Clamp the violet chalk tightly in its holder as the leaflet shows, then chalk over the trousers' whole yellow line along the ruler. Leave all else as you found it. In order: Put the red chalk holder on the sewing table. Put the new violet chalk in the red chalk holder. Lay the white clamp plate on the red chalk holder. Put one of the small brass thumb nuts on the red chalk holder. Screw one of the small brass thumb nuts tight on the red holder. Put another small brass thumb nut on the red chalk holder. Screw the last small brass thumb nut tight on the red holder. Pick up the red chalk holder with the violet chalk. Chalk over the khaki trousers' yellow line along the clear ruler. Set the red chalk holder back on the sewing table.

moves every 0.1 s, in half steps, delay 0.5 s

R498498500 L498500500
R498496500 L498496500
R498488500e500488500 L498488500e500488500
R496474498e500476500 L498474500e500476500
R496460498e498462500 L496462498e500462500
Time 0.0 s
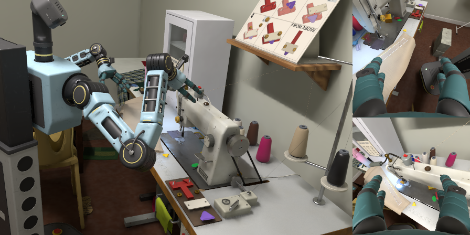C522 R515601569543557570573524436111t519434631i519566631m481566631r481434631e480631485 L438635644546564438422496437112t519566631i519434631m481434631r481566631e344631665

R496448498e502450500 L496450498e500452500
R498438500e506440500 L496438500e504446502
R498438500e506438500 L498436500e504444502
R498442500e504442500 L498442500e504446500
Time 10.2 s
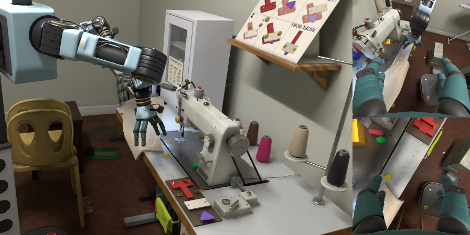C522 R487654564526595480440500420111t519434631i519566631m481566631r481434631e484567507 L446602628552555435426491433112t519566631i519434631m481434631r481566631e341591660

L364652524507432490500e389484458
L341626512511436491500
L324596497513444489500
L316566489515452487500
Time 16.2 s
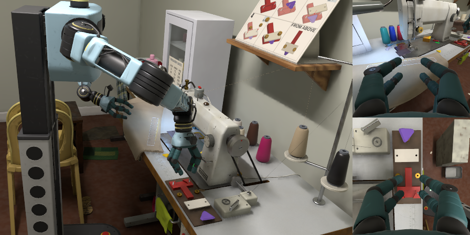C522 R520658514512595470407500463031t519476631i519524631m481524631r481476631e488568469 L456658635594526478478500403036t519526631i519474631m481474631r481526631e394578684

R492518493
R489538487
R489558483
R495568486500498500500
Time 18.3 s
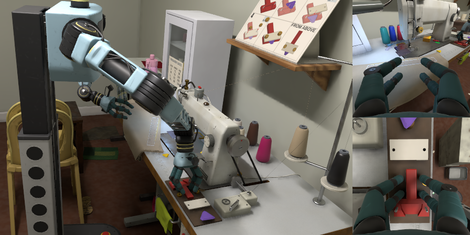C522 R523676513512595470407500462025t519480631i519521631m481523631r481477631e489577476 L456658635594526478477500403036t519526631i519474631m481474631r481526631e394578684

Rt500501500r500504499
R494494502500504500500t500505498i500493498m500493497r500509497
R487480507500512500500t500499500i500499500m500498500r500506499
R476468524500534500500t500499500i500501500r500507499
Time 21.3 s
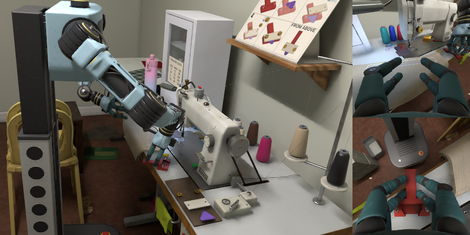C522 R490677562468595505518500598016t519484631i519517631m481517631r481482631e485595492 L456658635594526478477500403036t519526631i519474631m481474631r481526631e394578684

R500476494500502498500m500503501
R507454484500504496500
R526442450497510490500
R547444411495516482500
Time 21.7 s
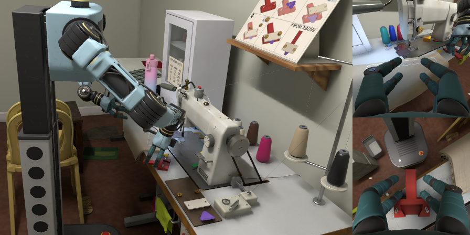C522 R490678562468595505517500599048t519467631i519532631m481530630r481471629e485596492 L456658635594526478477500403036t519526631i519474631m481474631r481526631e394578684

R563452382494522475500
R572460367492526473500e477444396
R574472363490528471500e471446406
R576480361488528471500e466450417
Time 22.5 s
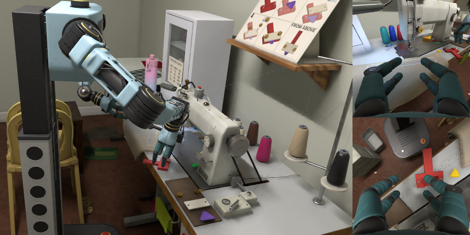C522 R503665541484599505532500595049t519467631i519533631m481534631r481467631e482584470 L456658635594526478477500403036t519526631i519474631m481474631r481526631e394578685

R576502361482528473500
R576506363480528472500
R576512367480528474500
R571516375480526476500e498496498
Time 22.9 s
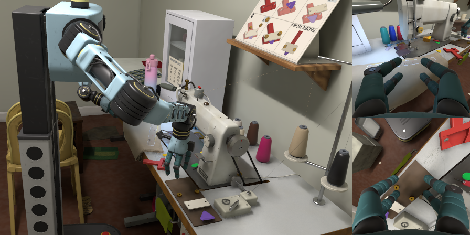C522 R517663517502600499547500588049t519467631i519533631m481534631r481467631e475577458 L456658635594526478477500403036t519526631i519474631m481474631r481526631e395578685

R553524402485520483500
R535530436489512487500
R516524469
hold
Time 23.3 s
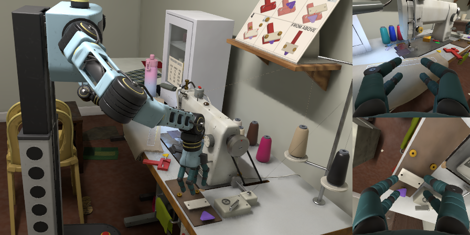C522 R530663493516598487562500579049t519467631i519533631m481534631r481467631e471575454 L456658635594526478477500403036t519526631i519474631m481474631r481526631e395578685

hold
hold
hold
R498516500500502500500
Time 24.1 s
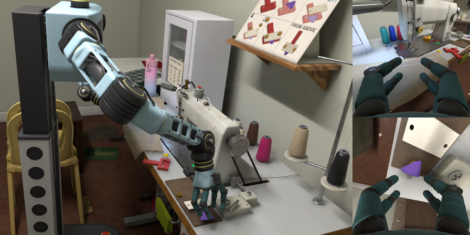C522 R540668476524594476570500571049t519467631i519533631m481534631r481467631e472576455 L456658635594526478477500403036t519526631i519474631m481474631r481526631e394578685

hold
hold
hold
Rt500505500i500495500m500495500r500505500
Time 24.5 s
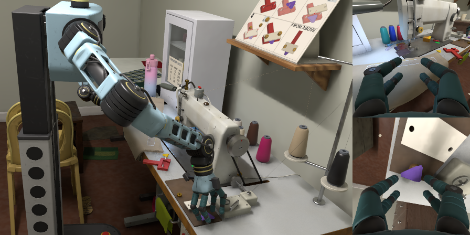C522 R540674476524594476571500571049t519467631i519533631m481534631r481467631e473578457 L456658635594526478477500403036t519526631i519474631m481474631r481526631e394578685

hold
Rt500505500
Rt500501500i500499500m500495500r500504500
Rt500504499i500493499m500494499r500506499
Rt500509498i500485497m500487497r500513497
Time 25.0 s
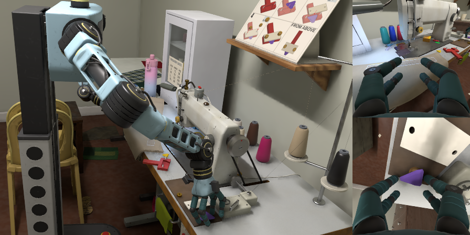C522 R540676476524594476571500571048t519468631i519532631m481533631r481468631e473579458 L456658635594526478477500403036t519526631i519474631m481474631r481526631e394578685

R498496502t500513497i500478494m500482495r500518495
R494478506500496498500i500480494
R487460515500488498500t500514497i500479494r500510497
R465458546502464498500t500511498i500484496m500500501r500500501
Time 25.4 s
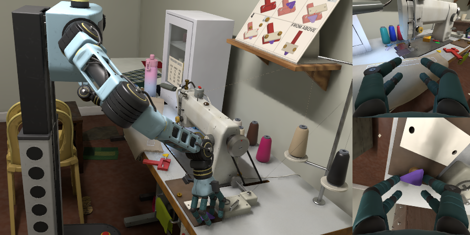C522 R540676476524594476571500571042t519471631i519530631m481527631r481473631e473579458 L456658635594526478477500403036t519526631i519474631m481474631r481526631e394578685

R442464574504438498500t500509499i500488498m500506503r500494503
R424474603506416498500t500507499i500490498m500509503r500491503
R419478620508404499500t500505499i500492498m500509502r500491502
R418486632510396499500t500504500i500493499m500508502r500492502
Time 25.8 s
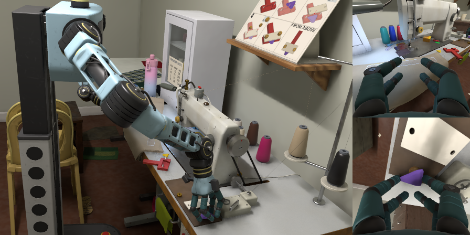C522 R539673477525594476569500572039t519472631i519528631m481511626r481490626e472578456 L456658635594526478477500403036t519526631i519474631m481474631r481526631e394578685

R424490639510392499500t500503499i500494499m500506501r500494501e500494498
R431496643510390501500t500503500m500505501r500495501
R439498646510390503500t500504499i500493499m500502500r500498500
R447500649510392505500t500506499i500490498m500497500r500503500
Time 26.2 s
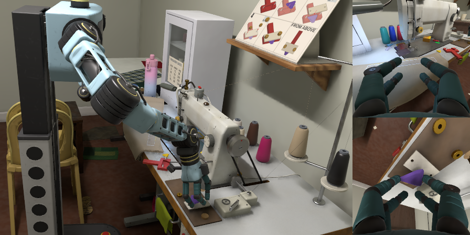C522 R529667492533594492532497595040t519472631i519529631m481518629r481483629e466574451 L456658635594526478477500403036t519526631i519474631m481474631r481526631e394578684

R453502651510392505500t500509498i500486497m500493498r500507498
R461506654508392507500t500509498i500485497m500492498r500508498
R469510654508394507500i500487497m500496499r500504499
R477514647506402506500t500507499i500489498m500501500r500499500
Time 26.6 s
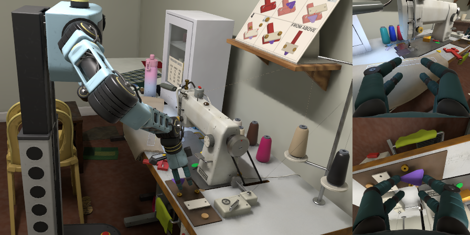C522 R517666517530594518469492595041t519472631i519529631m481524630r481477630e468574452 L456658635594526478478500403036t519526631i519474631m481474631r481526631e394578685

R483516629506414506500t500505499i500491498m500504501r500496501
R487524593504436504500t500504500i500493499m500506502r500494502e547522596
R492530558502462502500t500503500i500494499m500506502r500495502e527518568
R496524526502482500500m500504501r500496501
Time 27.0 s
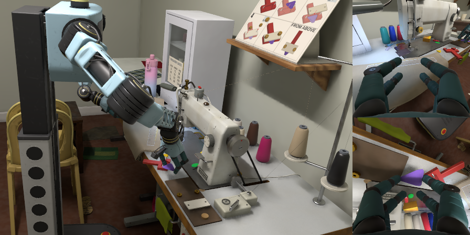C522 R509667544508593535419486557040t519472631i519529631m481517629r481484629e480578463 L456658635594526478478500403036t519526631i519474631m481474631r481526631e394578685

R498514506t500504499
hold
Rt500505499i500493499m500499500r500501500
Rt500506499i500491498m500497499r500503499
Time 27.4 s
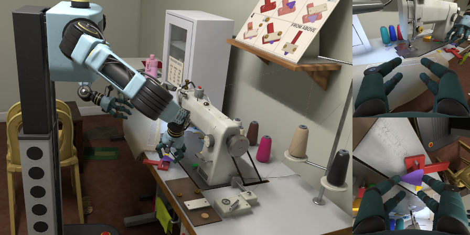C522 R507672562490593536403482519041t519472631i519529631m481522630r481479630e489582480 L456658635594526478478500403036t519526631i519474631m481474631r481526631e394578685

Rt500507499i500489498m500495499r500505499
hold
Ri500490498m500498500r500502500
Rt500505499i500492498m500501500r500499500
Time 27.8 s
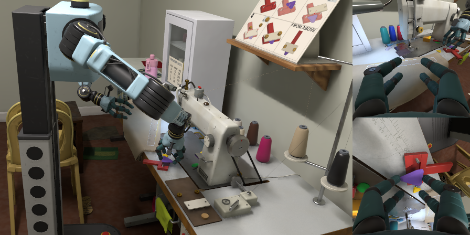C522 R507673563489592537403482516041t519472631i519529631m481524631r481477631e490583482 L456658635594526478477500403036t519526631i519474631m481474631r481526631e394578685

Rt500504499i500493498m500504500r500496500
Rt500503500i500494499m500504501r500496501
Ri500495500m500504501r500496501
Rt500505499i500492499m500500501r500500501
Ri500491498m500498499r500502499
Rm500498499r500502499
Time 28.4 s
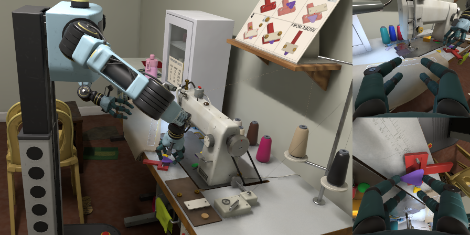C522 R507673563489592537403482516040t519472631i519529631m481520630r481480630e490583482 L456658635594526478477500403036t519526631i519474631m481474631r481526631e394578685

R500500496500498502500t500504500i500493499m500500499r500499500
R502502496498496504500t500504499m500502500
R502508496498496504500i500493499m500501500r500499500
R500514498
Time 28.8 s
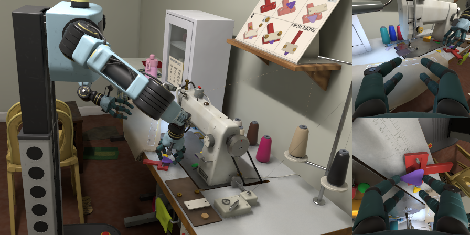C522 R507673563489592537403482516040t519472631i519529632m481523631r481478631e490583482 L456658635594526478477500403036t519526631i519474631m481474631r481526631e394578685

R498516498t500505499i500491498m500499500r500502499
Rt500507499i500488498m500496500r500504499
R498504498i500487497m500495499r500505499
Ri500488497
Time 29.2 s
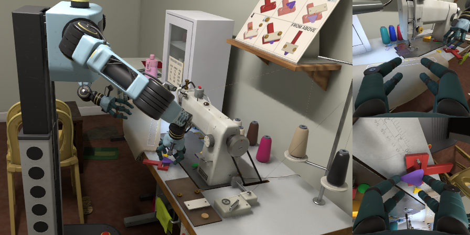C522 R507674563487593536403481514041t519472631i519529631m481523630r481477630e490583483 L456658635594526478477500403036t519526631i519474631m481474631r481526631e394578685

Rt500506499i500489498m500499500r500501500
Rt500505499i500492498m500503501r500497501
Rt500503500i500494499m500503501r500497501
Rt500501500i500498500m500501500r500499500
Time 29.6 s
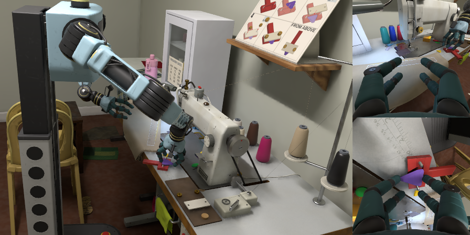C522 R507676563487593535403481514040t519472631i519529631m481520630r481480629e490584484 L456658635594526478477500403036t519526631i519474631m481474631r481526631e394578685

Rt500499500i500501500
Rt500497500i500503500m500501500r500499500
Rt500494500i500504500m500504500r500496500
Rt500493500i500504500m500509501r500490501
Rt500493500i500502500m500509501r500490501
Rt500494500i500499500m500508501r500492501
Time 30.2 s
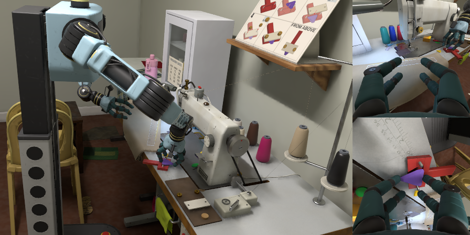C522 R507676563487593535403481514042t518472631i519530632m481521630r481480630e490584484 L456658635594526478477500403036t519526631i519474631m481474631r481526631e394578685

R500498498t500495500
R500480496r500497500
R499460488500504502500r500498500 L498500494
R499448456494516500500t500502500 L500502476500498498500
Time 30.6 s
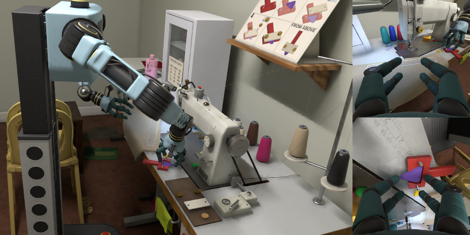C522 R507676563487593535403481514049t518468631i519534632m481527630r481473630e490584484 L456658635594526478477500403036t519526631i519474631m481474631r481526631e394578685

R500448420488530497500t500504500 L500504450498498494500
R502458386484542497500 L502508414499496492500
R510466368482550497500e458452411 L504512386499496488500
R518478361480554499500 L508516366497494488500
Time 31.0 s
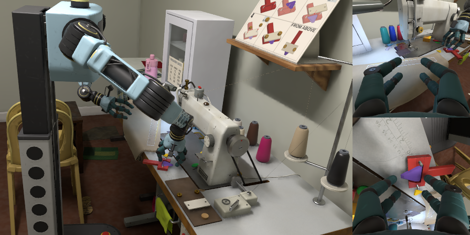C522 R507673562487593535403480515053t518464631i519533632m481531631r481469631e490583482 L456658635594526478477500403036t519526631i519474631m481474631r481526631e394578684

R530486360478558500500 L508516358497494486500
R540494363476558502500 L510518358497496488500
R550498365476558504500 L514518361497496488500
R560502368477558506500 L524522367499496490500
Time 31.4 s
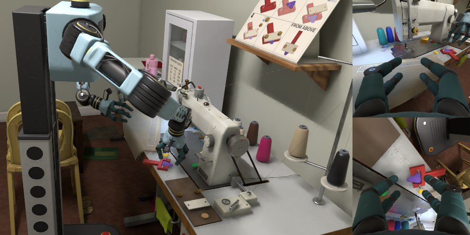C522 R508665546496595529408484537049t518467631i519533632m481531631r481468631e485576468 L457659623596521480480500402036t519526631i519474631m481474631r481526631e389587678

R567508375477558506500 L533526376499498492500
R573512385479554509500 L542530389498500496500
R569518401481548509500e521498518 L553534400498500498500
R555526428486536505500e522506522 L561536408
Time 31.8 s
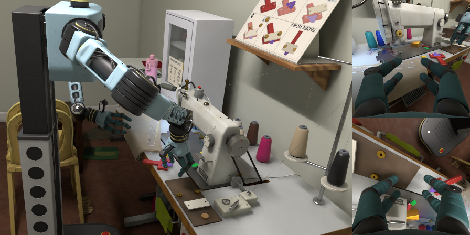C522 R515664522503599517427491567049t518467631i519533632m481531631r481468631e477570458 L459662599598513484484500401036t519526631i519474631m481474631r481526631e385603660

R535530456490524503500 L562536416
R517522481 L555532432
L544524447
L526514468
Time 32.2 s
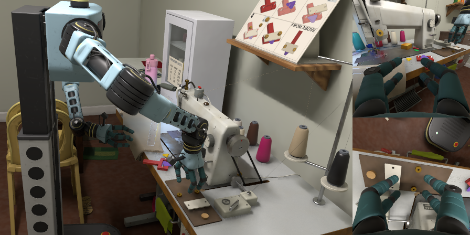C522 R527666501501600504453497588049t518467631i519533632m481531631r481468631e477569457 L466667578599508486486500401036t519526631i519474631m481474631r481526631e389614641

hold
hold
hold
L498500502
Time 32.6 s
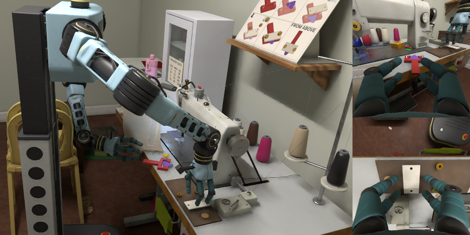C522 R531670495499600500462499593049t518467631i519533632m481531631r481468631e480571460 L476673565599508486486500401036t519526631i519474631m481474631r481526631e397620627

hold
hold
hold
R498498504 L498500504
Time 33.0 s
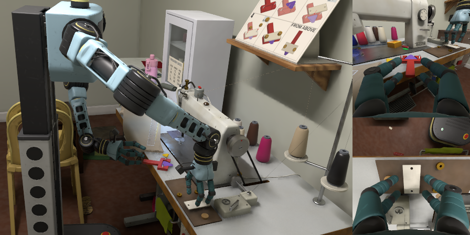C522 R531670495500600500462500593049t518467631i519533632m481531631r481468631e480571460 L478674563599509485485500401036t519526631i519474631m481474631r481526631e399620625

hold
L498500504
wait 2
R498508502t500506500i500494499m500495500r500505500 L510502501
R498518502t500510500 L522506500
R498526502t500505500 L532508498500502498500
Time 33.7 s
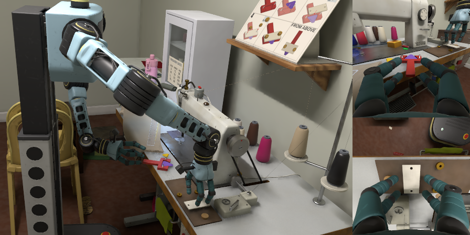C522 R531670495500600500462500593049t518467631i519533632m481531631r481468631e480571460 L477674564599509485485500401036t519526631i519474631m481474631r481526631e399620625

R498526500t500505500i500495500m500495500r500504500 L532508498
R498518502500500498500i500495500m500495500r500504500 L522504498
Rr500504500
Rt500503499i500496499m500495499r500504499 L502500500
Rt500508498i500489497m500489497r500511497
